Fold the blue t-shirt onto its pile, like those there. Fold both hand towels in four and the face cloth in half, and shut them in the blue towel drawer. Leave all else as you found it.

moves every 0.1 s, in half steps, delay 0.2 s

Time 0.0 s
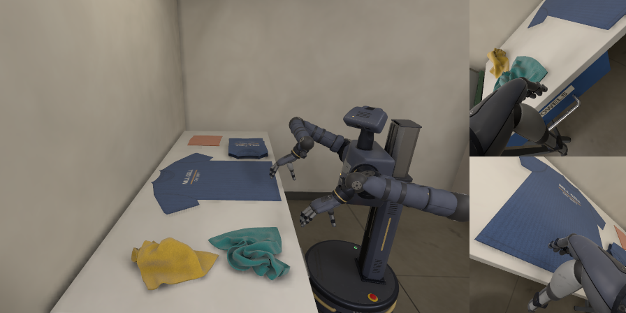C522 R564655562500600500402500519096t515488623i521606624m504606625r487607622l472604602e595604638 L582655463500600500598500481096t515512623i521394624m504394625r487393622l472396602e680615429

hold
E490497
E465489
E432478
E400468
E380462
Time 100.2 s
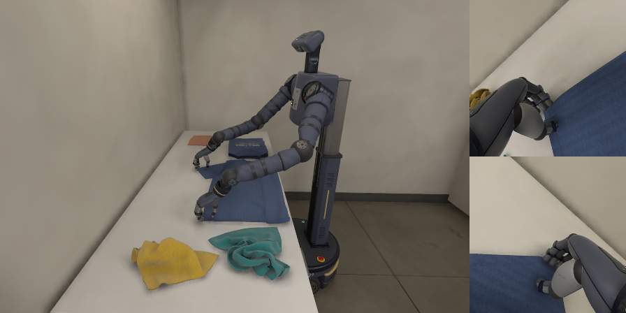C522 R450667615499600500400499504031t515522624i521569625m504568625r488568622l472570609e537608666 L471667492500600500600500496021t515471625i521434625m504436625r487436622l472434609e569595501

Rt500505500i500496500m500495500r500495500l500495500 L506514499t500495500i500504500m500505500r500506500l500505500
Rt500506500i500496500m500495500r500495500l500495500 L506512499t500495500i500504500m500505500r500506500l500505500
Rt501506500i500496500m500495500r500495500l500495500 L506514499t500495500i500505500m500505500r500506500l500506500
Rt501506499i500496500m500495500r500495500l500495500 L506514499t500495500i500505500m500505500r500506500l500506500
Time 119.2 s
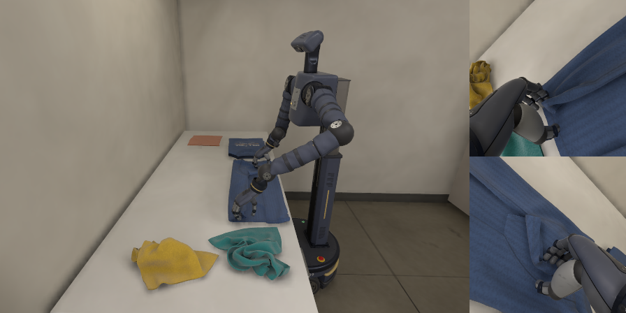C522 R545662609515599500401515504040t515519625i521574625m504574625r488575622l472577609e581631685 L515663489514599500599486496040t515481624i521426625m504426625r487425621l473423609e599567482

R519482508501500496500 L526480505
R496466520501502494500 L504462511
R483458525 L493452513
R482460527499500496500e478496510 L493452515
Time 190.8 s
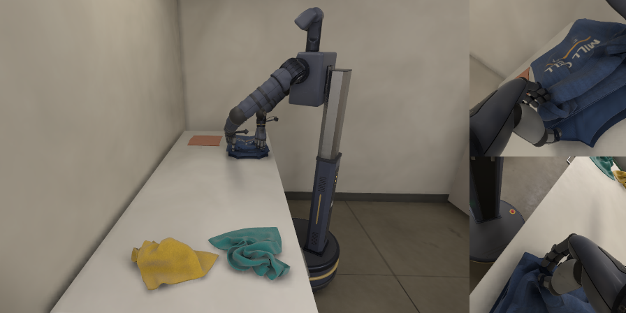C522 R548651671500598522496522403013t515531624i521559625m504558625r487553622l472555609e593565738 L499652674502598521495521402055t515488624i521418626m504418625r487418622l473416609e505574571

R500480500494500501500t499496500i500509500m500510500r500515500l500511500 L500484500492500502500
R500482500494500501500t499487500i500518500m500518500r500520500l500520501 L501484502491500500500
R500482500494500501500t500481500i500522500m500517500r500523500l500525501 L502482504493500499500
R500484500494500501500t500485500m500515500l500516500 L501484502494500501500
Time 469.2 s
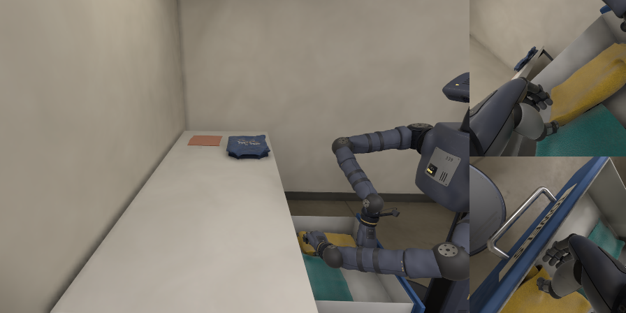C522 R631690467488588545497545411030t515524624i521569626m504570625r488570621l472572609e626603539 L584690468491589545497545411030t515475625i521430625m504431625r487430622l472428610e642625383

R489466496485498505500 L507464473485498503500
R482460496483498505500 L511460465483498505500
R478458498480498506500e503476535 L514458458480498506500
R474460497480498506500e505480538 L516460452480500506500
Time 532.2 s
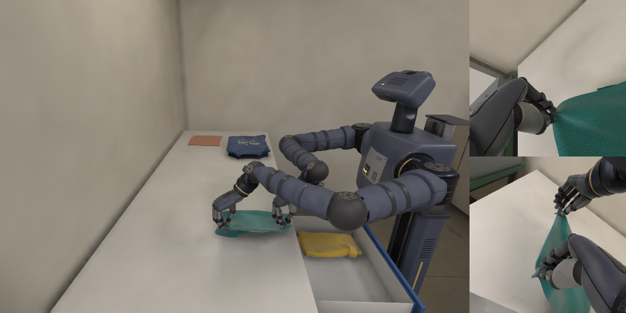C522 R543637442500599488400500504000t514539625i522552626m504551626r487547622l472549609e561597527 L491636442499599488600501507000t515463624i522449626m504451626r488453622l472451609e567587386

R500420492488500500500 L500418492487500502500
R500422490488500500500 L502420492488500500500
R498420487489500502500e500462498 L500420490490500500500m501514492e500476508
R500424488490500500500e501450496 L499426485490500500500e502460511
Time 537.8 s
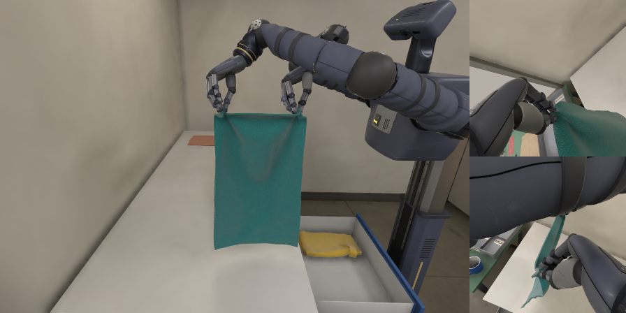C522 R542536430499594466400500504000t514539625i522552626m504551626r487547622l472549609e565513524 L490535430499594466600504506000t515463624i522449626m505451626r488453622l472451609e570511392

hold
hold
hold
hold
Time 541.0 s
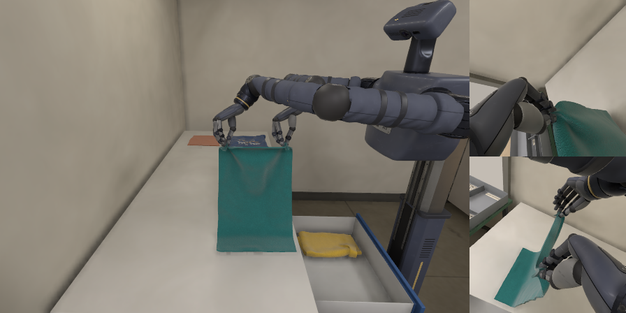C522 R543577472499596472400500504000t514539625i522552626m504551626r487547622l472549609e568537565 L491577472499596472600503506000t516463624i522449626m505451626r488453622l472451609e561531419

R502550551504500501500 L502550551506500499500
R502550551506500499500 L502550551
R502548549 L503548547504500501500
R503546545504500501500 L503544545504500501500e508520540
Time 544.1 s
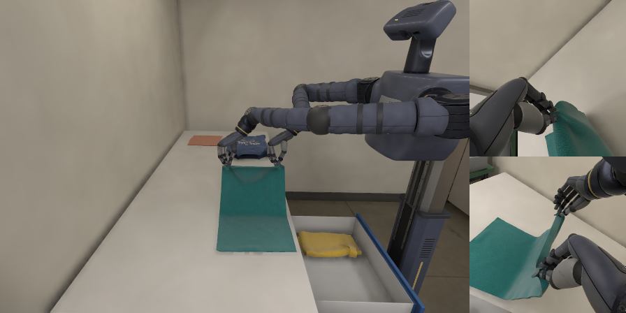C522 R545608504500599483400500504000t514539625i522552626m504551626r487547622l472549609e587550590 L492608504499598482600502507000t516463624i522449626m505451626r488453622l472451609e568550452

R503510496 L501510496
R503512496 L503512496
R503514495 L503514495
R502516492 L504516493
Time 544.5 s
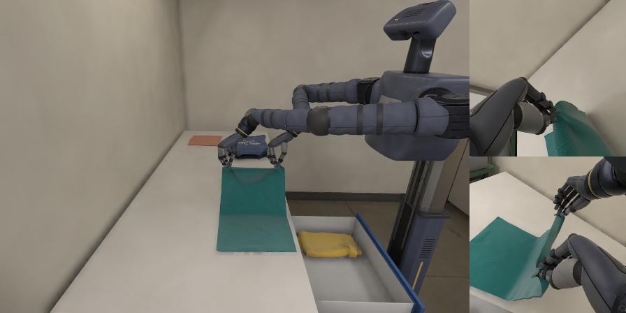C522 R545611504500599483400500504000t514539625i522552626m504551626r487547622l472549609e587551590 L493610504499598482600502507000t516463624i522449626m505451626r488453622l472451609e568551451

R502518490 L502518490
R502520488 L502520488500502498500
R503522484e489510485 L503522486
R502524480e487510483 L504524482502500500500e492520478
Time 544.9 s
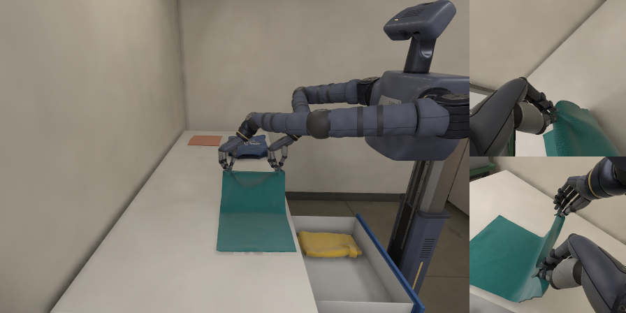C522 R545614502500599483400500504000t514539625i522552626m504551626r487547622l472549609e586554588 L493614502499598482600502506000t516463624i522449626m505451626r488453622l472451609e567553448

R504526472e483520474 L502526472
R503528464e478524467 L503528464
R501530455e472526454 L501532453
R502534449502500500500e471528449 L502536447502500498500e495532442
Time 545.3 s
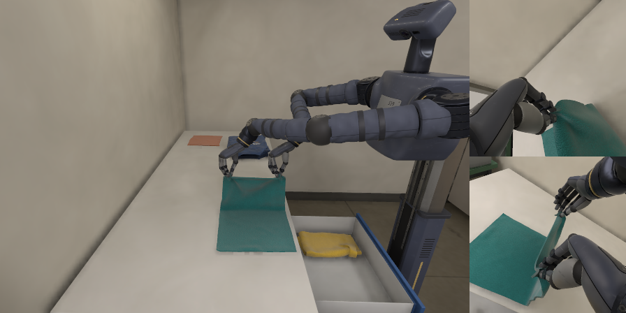C522 R546620496500598483400500504000t514539625i522552626m504551626r487547622l472549609e582558583 L494620496499599483600502506000t516463624i522449626m505451626r488453622l472451609e566557441

R502536447502500500500e472530446 L502536447e499536443
R502536447504500501500 L502536447504500499500e499530443
R502536449504500501500 L500536449e500520447
R502536449504500501500 L500536449504500501500e502518447
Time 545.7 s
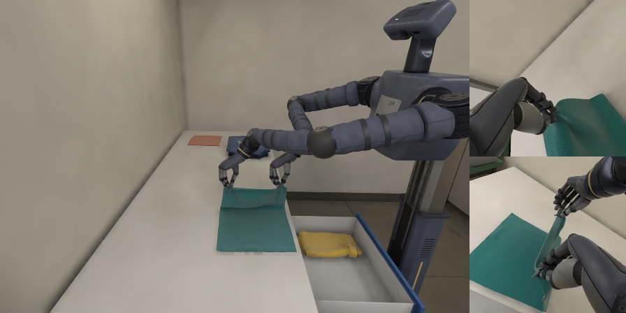C522 R546628485500599485400500504000t514539625i522552626m504551626r487547622l472549609e576564571 L494628485500599485600501506000t516463624i522449626m505451626r488453622l472451609e565563429

R502538449504500501500 L502540449504500499500e504518450
R502538449506500499500 L500538449506500499500
R502538451506500499500 L500538451506500499500
R500538451504500501500 L502540451506500499500
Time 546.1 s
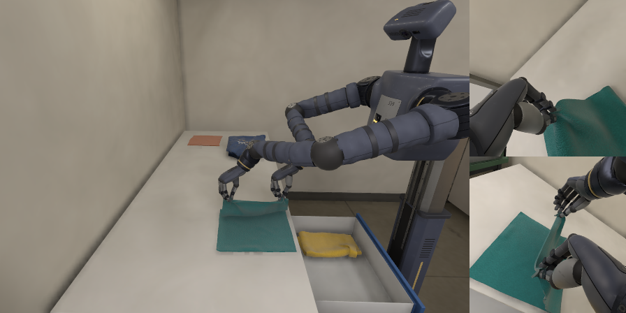C522 R546635476499599487400500504000t514539625i522552626m504551626r487547622l472549609e573568562 L494635476500599488600501506000t516463624i522449626m505451626r488453622l472451609e565566421

R501540453504500501500 L501540453
R501538453504500501500e496520440 L501538453504500501500
R501536455504500501500 L501536455504500501500
R500534457504500501500 L500538457504500499500
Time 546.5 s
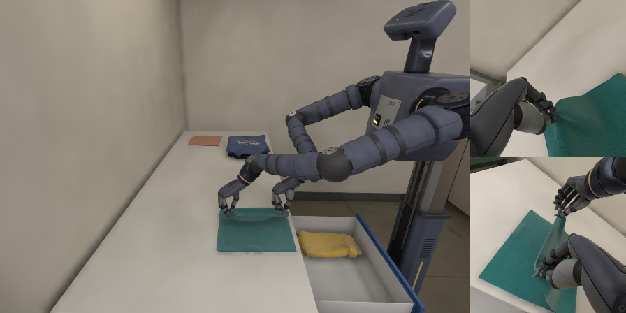C522 R546644465500600491400500504000t514539625i522552626m504551626r487547622l472549609e571575549 L494644466500600491600500506000t516463624i522449626m505451626r488453622l472451609e567570412

R502534462504500499500 L500536459504500499500
R499532463504500499500 L499532463504500501500
R500530467504500501500 L498530467504500501500e508506481
R500528469504500501500 L500528469504500501500
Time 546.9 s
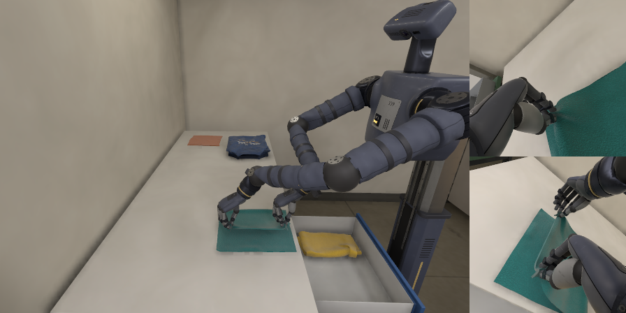C522 R546652456500600495400500504000t514539625i522552626m504551626r487547622l472549609e572580535 L494652456500600495600500506000t516463624i522449626m505451626r488453622l472451609e570575404

R500526471 L500526471504500501500
R502524472502500500500 L499524473504500499500
R501522476504500501500 L499522475
R500520480e520526473 L500520478502500500500
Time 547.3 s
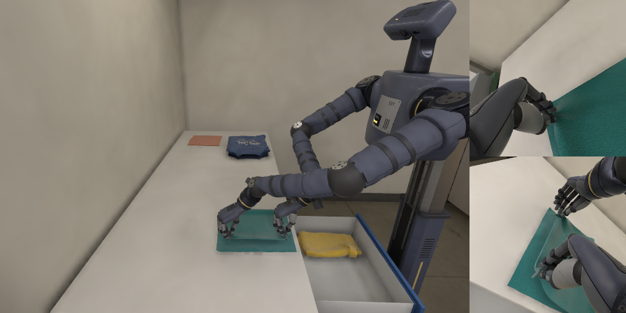C522 R546658449500600497400500504000t514539625i522552626m504551626r487547622l472549609e574583527 L494658450500600498600500506000t516463624i522449626m505451626r488453622l472451609e572576401

R500518482502500500500e522530480 L500518482504500501500
R501514484e518522481 L501514484
R500508490e511512488 L500508490
hold
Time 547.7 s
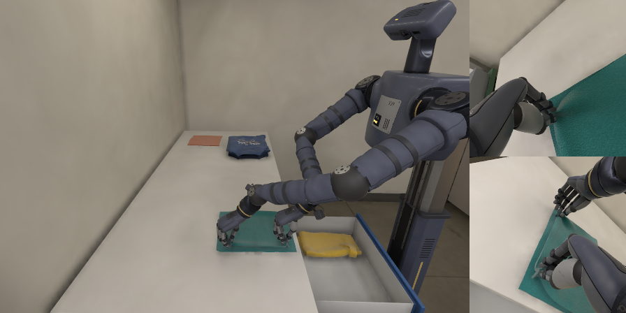C522 R546662446500600499400500504000t514539625i522552626m504551626r487547622l472549609e577587522 L494662446500600500600500506000t516463624i522449626m505451626r488453622l472451609e573578399

hold
hold
hold
hold
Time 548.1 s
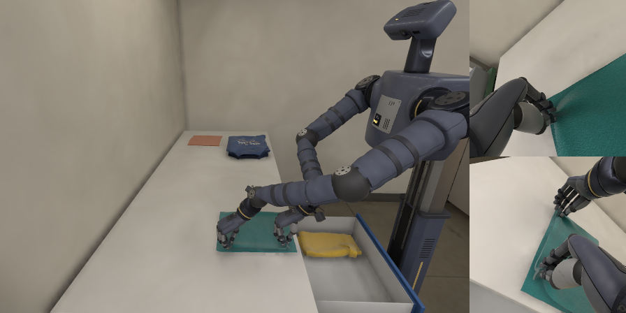C522 R546662445500600499400500504000t514539625i522552626m504551626r487547622l472549609e579589521 L494663445500600500600500506000t516463624i522449626m505451626r488453622l472451609e573578399

hold
R502500500502500500500t507545473i496472485 Lt506456475
Rt505532483i498482491m500494495r499506501l499506501e508510500 L498500502t503468484i498515492m500505495r499494501l499495501
R504500499t502506496i499503498m500509499r499515501l498514502 L496500501t500494497i499496499m499490499r499485501l498487501
Rt501486500i500517500m500516500r499522500l500520501e512516502 L496500499t500514500i500482499m499481500r499478500l499479501
R504500499t502481500i501519500m500516500r500519500 L496500499t501518501i503481500m500484500r500484500l501481500
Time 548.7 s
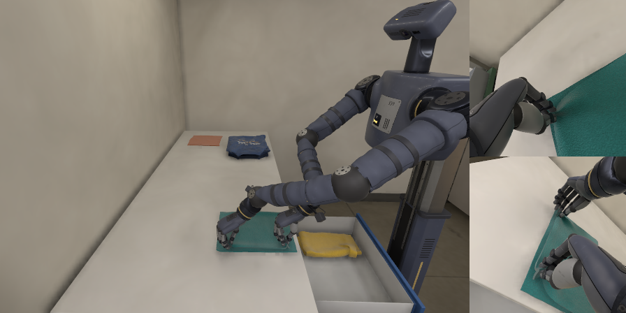C522 R546662445500600500400500504000t513539624i520553626m504553625r487550622l471552609e580590521 L494663445500600500600500506000t514462624i519447626m505450625r487450622l472448610e573578399

Rt501480501i501517499m500514500r501511499l501508499e512516502 L496500501t500519501i502483499m500484500r501491499l501489499
R504500501t500491500i500506499m500506500l501506499 L496498501t500508500i501494500m500493500r501495499l501495499
R504500501t500499500e514514503 Lt500501500
R504498499i500498500e514514501 L496498499i499502500
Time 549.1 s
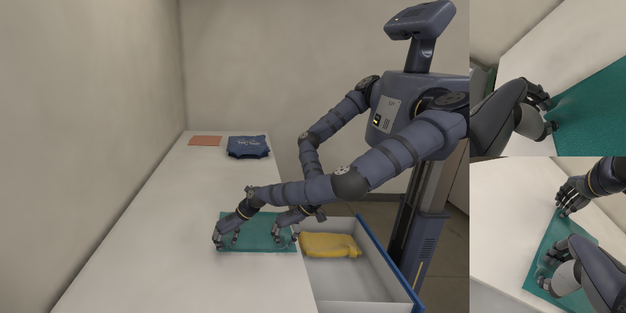C522 R547663445500600500400500504036t515521624i521573625m504571625r487571622l472570610e582593522 L493663445500600500600500506035t515479624i521427625m504430625r487431622l472428610e573578400

R504500501e512514500
R504500501e512514502 L498500502i500501500
Re512512500 L496500501
R502500500
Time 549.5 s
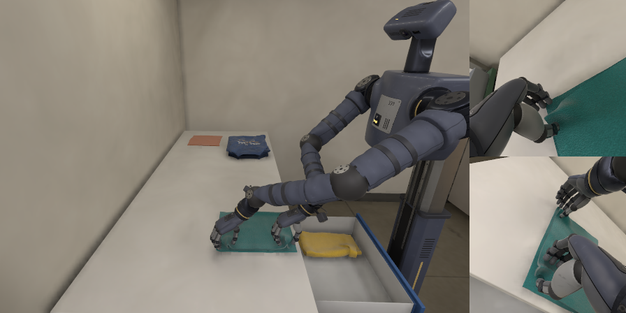C522 R548662445500600500400500504035t515522624i521571625m504572625r487572622l472573609e585596522 L492663445500600500600500506035t515478624i521429625m504428625r488428621l472426610e573578401

hold
L500500498500498500500
hold
hold
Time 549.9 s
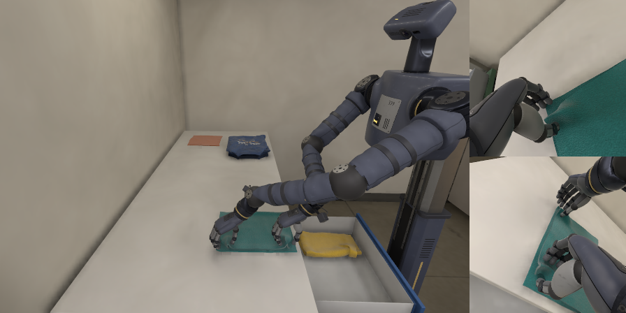C522 R548663445500600500400500504035t515522624i521571625m504572625r487572622l472573609e586597522 L491663445500600500600500506035t515478625i521429625m504428625r488428621l472426610e573578401

R500494500t500497500i500503500m500503500r500503500l500504500 L502496500t500503500i500497500m500497500r500497500l500497500
R500490500 L502490500
R500488500m500502500l500503500 L500488500m500498500
R500488500500502498500 L500488500t500501500
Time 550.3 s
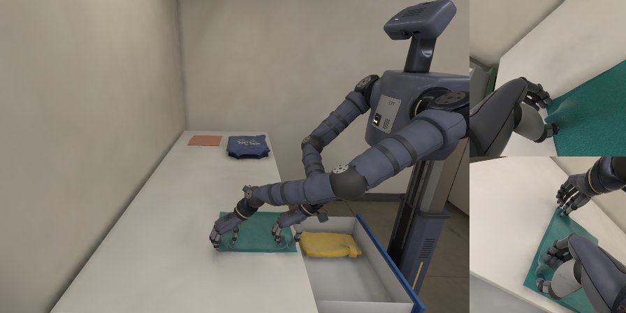C522 R548662445500600500400500504037t515521624i521573625m504573625r487573622l472575609e585597522 L492662445500600500600500507037t515479625i521427625m504427625r488427621l472425610e573578401

R500488502 L500486500
R500486500500500500500 L500486500
R502486502 L500486500
R501484504 L500486500
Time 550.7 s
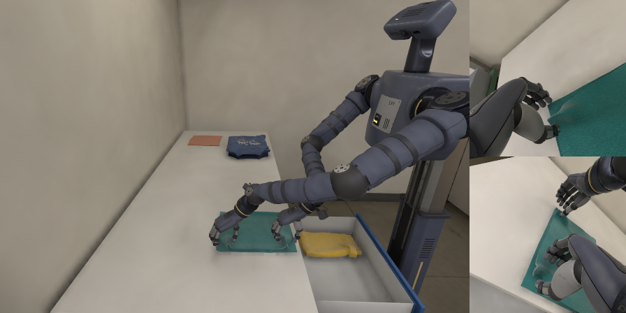C522 R548659445500600500400500504040t515519624i521574625m504575625r487575622l472577609e585596523 L491659445500600500600500507040t515481624i521426625m504426625r488425621l472424610e572577399

R501484504 L500484498
R500484502 L502484500
R499484504 L500484500
R500484508 L500484500500502502500
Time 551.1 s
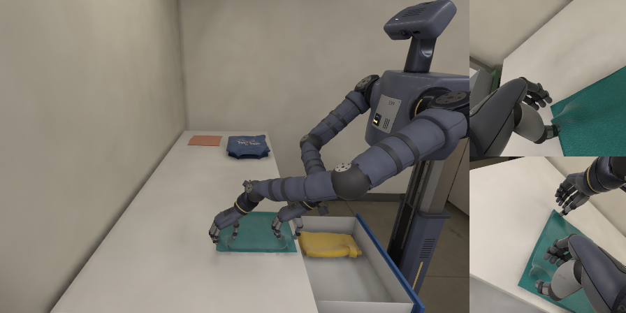C522 R548656445500600500400500504040t515519624i521574625m504575625r487575622l472577609e584595524 L492656445500600500600500507040t515481624i521426625m504426625r488425621l472424610e572575397

R501484516 L502482500
R498484528 L504482501
R499482545e490492549 L504482501500502498500
R498482561498498500500e491490566 L506482501502504498500
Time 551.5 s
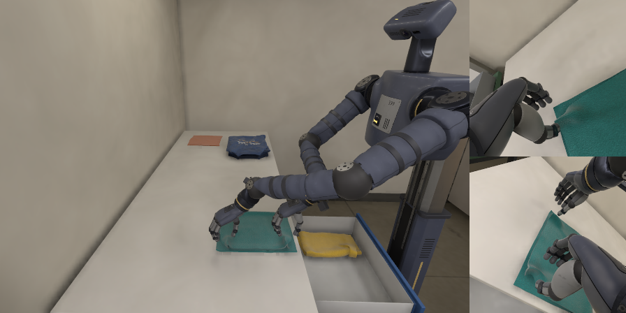C522 R548653447500600500400500504040t515519624i521574625m504575625r487575622l472577609e583595526 L492653445499600500600501506040t515481624i521426625m504426625r488425621l472424610e572574396

R498482573496498499500e497490579 L506482499502504500500
R497484577e502488582 L508484500504504501500e500486482
R495488575498498500500e507488577 L510488500504504501500
R494494570498498500500e510486573 L513492498504504501500
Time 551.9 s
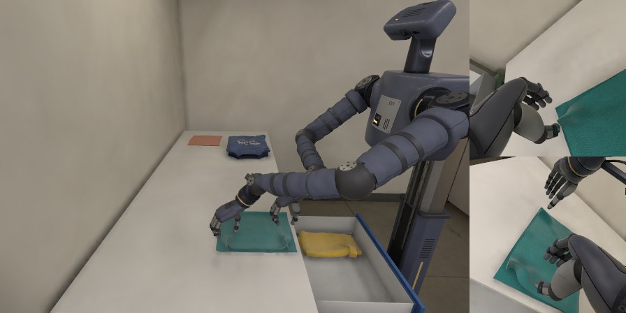C522 R548649461500600498400500503040t515519624i521574625m504575625r487575622l472577609e582592544 L493649445500600501600500504040t515481624i521426625m504426625r488425621l472424610e572571391

R491498564496500499500e511486565 L516498499502504498500
R486498558496500499500 L518500500502504498500
R481500555496498499500 L524500501504504499500
R477500555 L529500500504504501500
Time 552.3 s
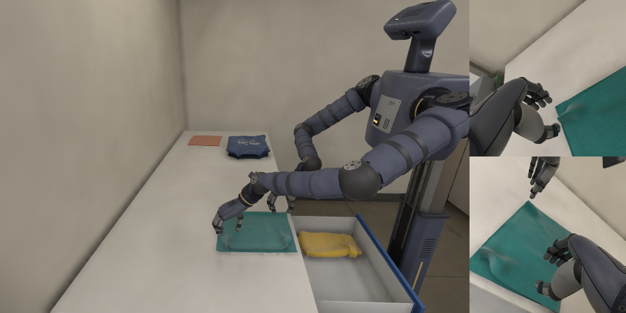C522 R546647476500600496400500503040t515519624i521574625m504575625r487575622l472577609e585589559 L496647445500600504600500501040t515481624i521426625m504426625r488425621l472424610e573571388

R475500552498500502500 L533500500504504501500
R473500546496500501500 L532500502504504499500
R473500535496498499500 L533500500
R470500527496498499500e498482520 L530500502502502498500
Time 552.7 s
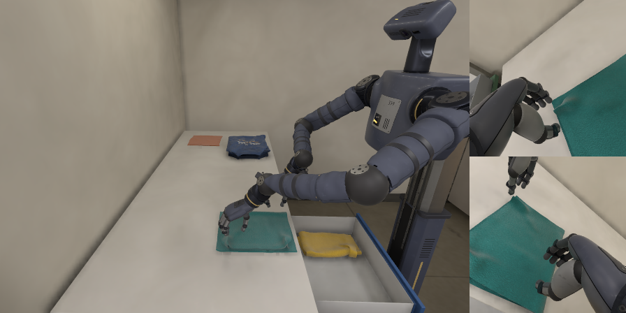C522 R541647487500600494400500502040t515519624i521574625m504575625r487575622l472577609e588586569 L502647445500600506600501498040t515481624i521426625m504426625r488425621l472424610e576571382

R472500517 L528502502504504501500
R474502509498500500500 L526502501504504501500
R475504505 L526504501
R475504503498498502500 L524504503502502498500
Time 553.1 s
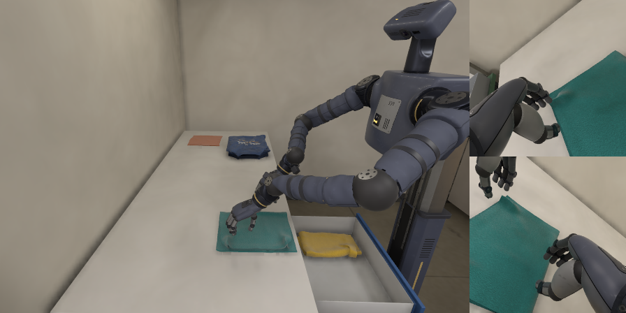C522 R535647492501600491400501501040t515519624i521574625m504575625r487575622l472577609e587584571 L509648445500600509600501496040t515481624i521426625m504426625r488425621l472424610e579572378

R475504505 L524506501502504498500
R475506505498500500500 L522508500
R477506504498500500500 L522508502502502500500e505500493
R479506502 L520506502502502500500
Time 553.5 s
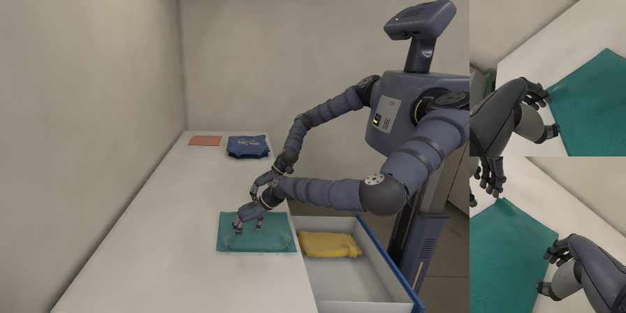C522 R529649493500600490400500500040t515519624i521574625m504575625r487575622l472577609e586583571 L514649446500599510600500493040t515481624i521426625m504426625r488425621l472424610e582573376

R479506502498498502500 L518506502
R481508502 L516508501500502498500
R481506502 L516506501
R484506501 L514506501502502500500
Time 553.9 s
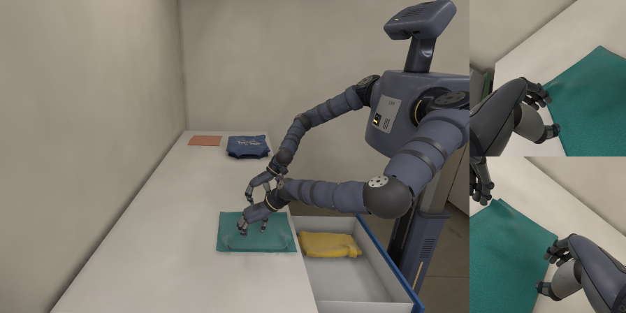C522 R525650493500599489400500499040t515519624i521574625m504575625r487575622l472577609e586583570 L518650446500599511600500492040t515481624i521426625m504426625r488425621l472424610e583574374

L508504500
L502502500500502500500
R500500500
R500500502
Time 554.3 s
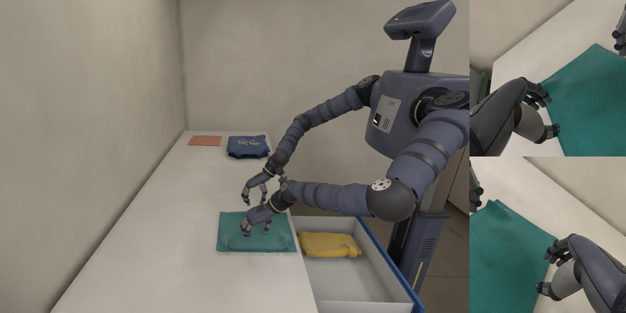C522 R522651494500599489400500499040t515519624i521574625m504575625r487575622l472577609e585583569 L520651446501599512600500491040t515481624i521426625m504426625r488425621l472424610e584574374

R500504502 L500502500
R500520502498498500500e500502500 L502518502496500501500
R500538502494496499500e504508499 L505536505492500500500
R499546504494496499500e509514498 L507544507492502500500
